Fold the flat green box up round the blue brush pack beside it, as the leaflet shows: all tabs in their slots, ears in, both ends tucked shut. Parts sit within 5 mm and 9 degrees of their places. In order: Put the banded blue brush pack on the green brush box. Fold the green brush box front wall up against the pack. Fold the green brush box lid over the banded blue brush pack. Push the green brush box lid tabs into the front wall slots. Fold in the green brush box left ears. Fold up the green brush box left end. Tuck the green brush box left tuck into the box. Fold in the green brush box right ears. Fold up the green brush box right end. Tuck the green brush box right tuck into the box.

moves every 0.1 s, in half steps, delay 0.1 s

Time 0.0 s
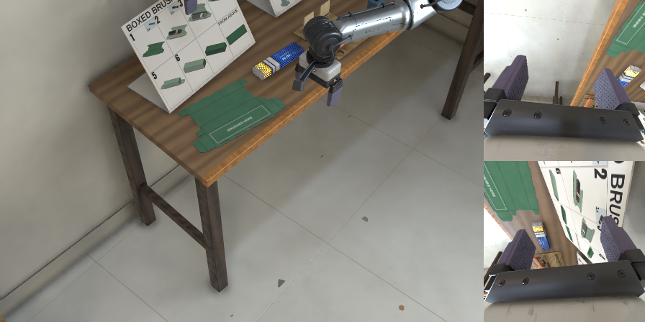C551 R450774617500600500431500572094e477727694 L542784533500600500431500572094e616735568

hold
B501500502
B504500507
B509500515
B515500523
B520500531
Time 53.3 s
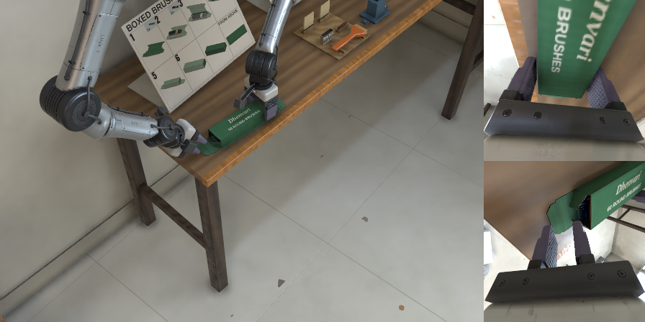C551 R461837537550577540560436548025e402737484 L507843574500600500438500578072e535751636

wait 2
L500500500500500500460
L500500500500500500460
L500500500500500500460
hold
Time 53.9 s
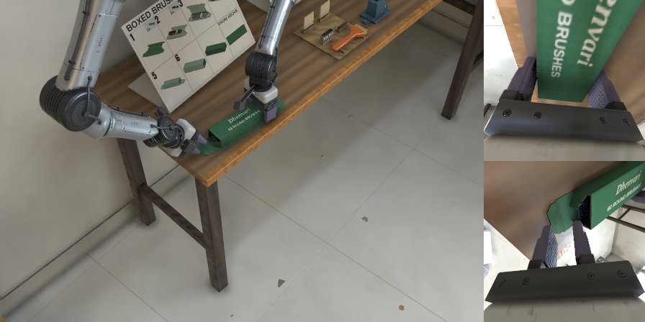C551 R461837537550577540560436548025e402737484 L507843574500600500438500578072e535751636

L500500500500500500460
L500500500500500500460
L498500501500500500490
L500500500500500500490
L500500500500500500490
L500500500
L500498500
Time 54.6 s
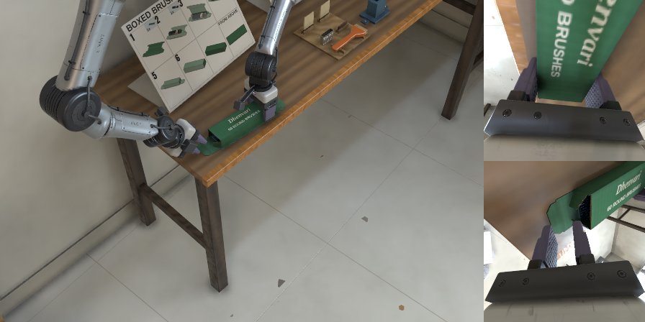C551 R461837537550577540560436548025e402737484 L507843574500600500438500578062e535751636

L500494500
L500490500
R501500502 L500484500
L500482500
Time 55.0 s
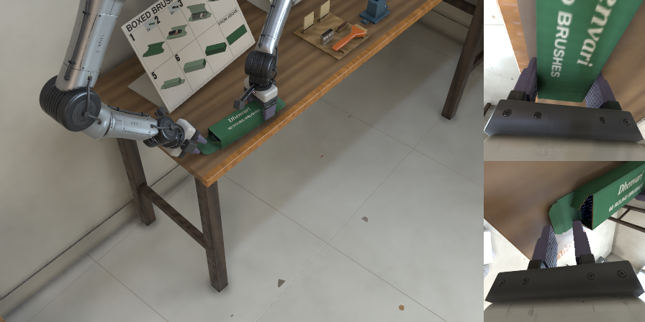C551 R461837537550577540560436548025e402737484 L507841574500600500438500578062e535751637

L500482500
R501500502 L500484500
L500486500
L500490500
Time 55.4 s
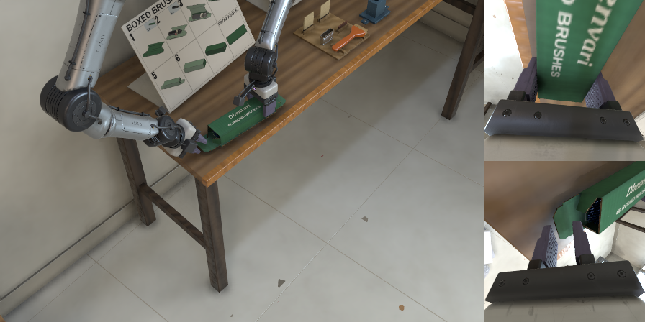C551 R461837538550577540560436548025e402737484 L507838574500600500438500578062e535750638

hold
hold
hold
R504510502
R508518506
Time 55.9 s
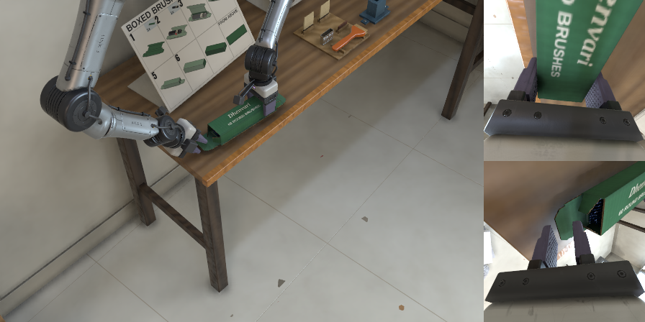C551 R461837538550577540560436548025e402737484 L507838574500600500438500578062e535750638

R513518512
R519512516
R522506516
R522502516
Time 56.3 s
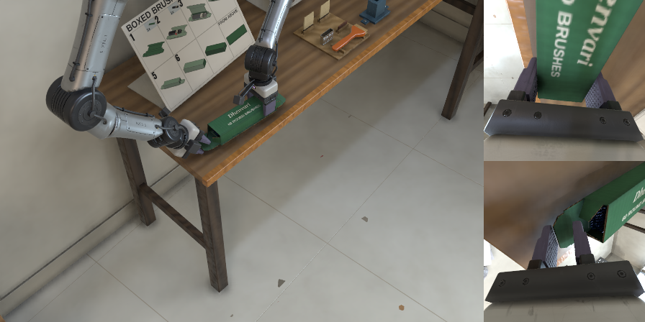C551 R464840540550577540560436548025e406741487 L507838574501600500438500578062e535750638

R519498516502498499500
R517496514502500499485
R518494511500500500500
R513490510500500503500
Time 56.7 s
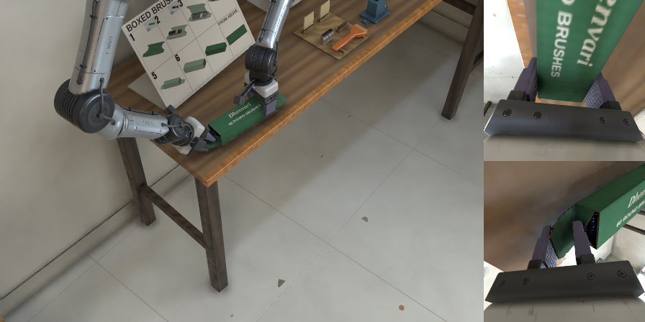C551 R468840543550577540560436548025e409742486 L507838574501600500438500578062e535750639

R512488508497500503500
R508490506497500503500e530496477
R504494505e523498483
Re509498492
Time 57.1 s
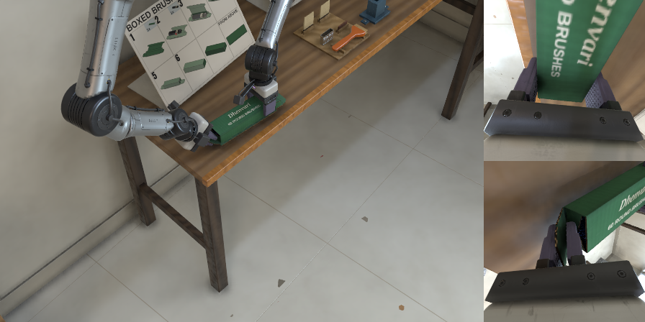C551 R469838544549578539561438549010e414741482 L507838574500600500438500578062e535750639

hold
R500498503
hold
R496496498 L500504500
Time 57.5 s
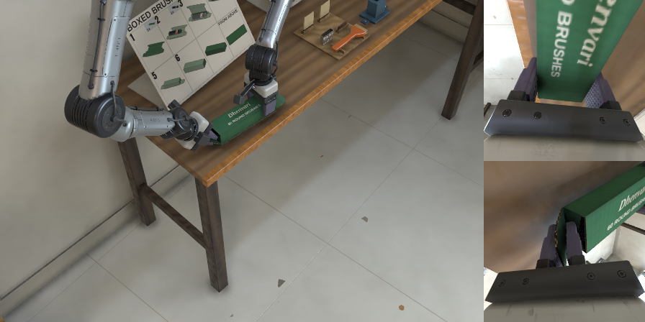C551 R469838544549578538561438549010e414741482 L507838574500600499438500578062e535750639

R493494495500500503500 L500508500
R492496494494500508500 L500514500
R496498493487500516500 L500520500
R500500497480500525500e572500470 L500522500502500499500
